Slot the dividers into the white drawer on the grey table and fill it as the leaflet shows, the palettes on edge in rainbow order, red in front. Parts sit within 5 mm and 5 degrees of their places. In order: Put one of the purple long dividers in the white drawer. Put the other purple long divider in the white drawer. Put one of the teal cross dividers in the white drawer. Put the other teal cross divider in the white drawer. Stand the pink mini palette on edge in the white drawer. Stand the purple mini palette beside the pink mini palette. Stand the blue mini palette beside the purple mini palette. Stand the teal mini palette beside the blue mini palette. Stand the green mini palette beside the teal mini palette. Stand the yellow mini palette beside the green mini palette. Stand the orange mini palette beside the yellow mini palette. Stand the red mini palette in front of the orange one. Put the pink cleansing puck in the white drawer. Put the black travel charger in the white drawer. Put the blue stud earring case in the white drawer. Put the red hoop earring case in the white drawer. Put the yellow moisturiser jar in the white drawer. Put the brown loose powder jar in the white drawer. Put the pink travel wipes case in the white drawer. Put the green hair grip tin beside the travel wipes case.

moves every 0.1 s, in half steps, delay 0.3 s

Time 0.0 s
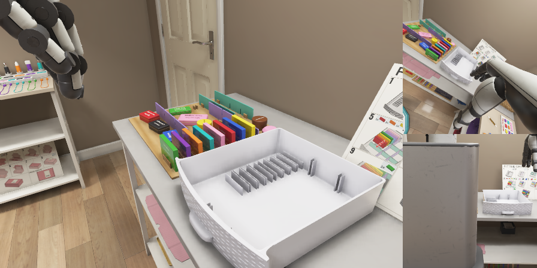C527 R449514306500600500588500548136t521485675i530648677m506649678r482650673l460647646e341458349

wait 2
Ri501500500m501500500r500485502l500497502
Ri503500500m502500500r501441491l502469509
Ri503500500m503500500r502417458l509424494
Rr503431425l510415454
Rr502470436l506447436
Rl501488453
Rr501500492l500502479
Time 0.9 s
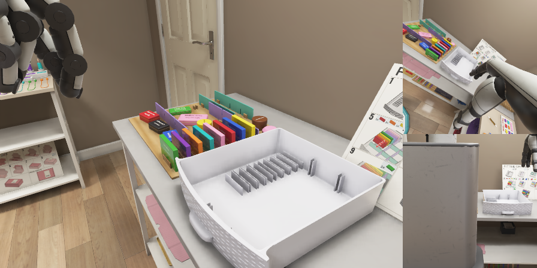C527 R449514306500600500588500548136t521485675i533648677m508649678r484572645l467586649e341458349

Ri501498501r501500497l501501493
R500500508t500506501i501491501m500494500l501500495
R502502521t500511502i500486501m500488500
R501506541t500512501i500489500m500488500
R504512566t500512500i500490499m500488500
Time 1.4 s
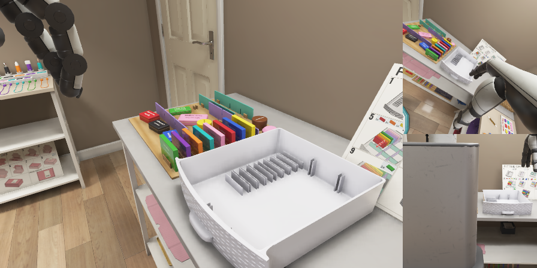C527 R449514306500600500588500548136t521484675i534647678m509649678r486557595l470555587e341458349

R506514587t500510500i500489500m500488500
R504516597t500511500i500488500m500488500
R503518601t500511500i500487500m500488500
R502520605t500510500i500488500m500488500
R500522604t500510500i500488500m500488500
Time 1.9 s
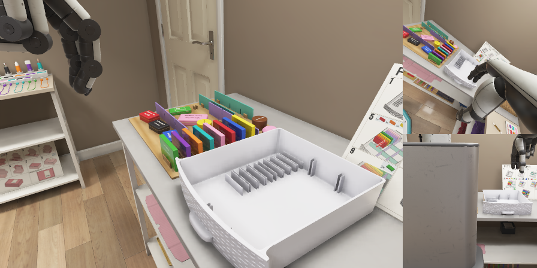C527 R450517320500600499588500548106t521502677i534628678m509631678r486557594l470555584e335458353

R499524602t500510500i500488500m500488500
R497526600t500510500i500488500m500488500
R497528602t500510500i500488500m500488500
R494528603t500510500i500488500m500488500
R494528603t500510500i500488500m500488500
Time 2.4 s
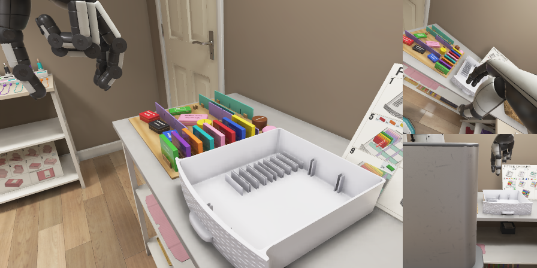C527 R451524351500600499588501548066t521520677i534606678m509609678r486557594l470555584e324459354

R493532601t500511500i500489500m500488500
R491534598t500511500i500494500m500494500
R489534598502502498500t500512500i500497500m500494500
R487536599t500501499i500498499m500498499
R488534596t500508497i499494498m500493498r500501498l500500498
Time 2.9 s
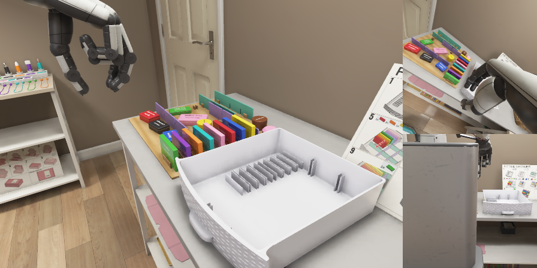C527 R450532379500600499588501548031t522536677i534587678m509590678r486557594l470555584e321460348

R486536595t500503500i500499500m500499500r499500500l501500500
R483540597t500503501i500502501
R483540597t500501501r500500501l500500501
R482540596t500504499i500498499m500498499r500500499
R480540592t500502500i501500500m501500500r501500500
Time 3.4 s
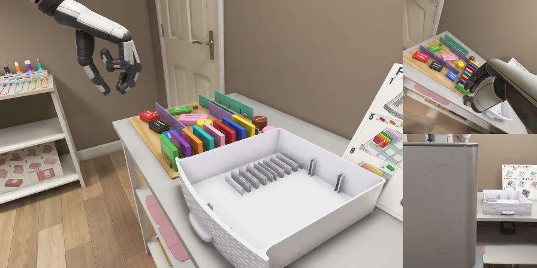C527 R446542406500600499588501547016t522546676i533583678m509584677r486557593l470555584e326459343

R481538588i500501500r500500501
R483536580m500501501r500500501
R485530562
R492518537
R496508520
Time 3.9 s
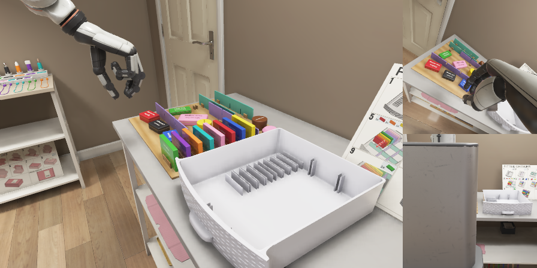C527 R441553432500600499588500547016t522548677i534585678m509585678r486557594l469555584e338458347

R499502506502500500500
hold
hold
hold
hold
